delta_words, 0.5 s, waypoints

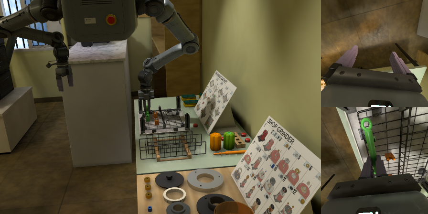R -112 663 1806, 0 100 0, 99 0 10, 14. L -587 491 1788, 0 100 0, 30 0 95, 94. Base. Camera 742, -2 34 94, 100 4 0

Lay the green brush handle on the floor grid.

R down 13 tipaway 0 close 14 L right 0 tipaway 1 B500500500
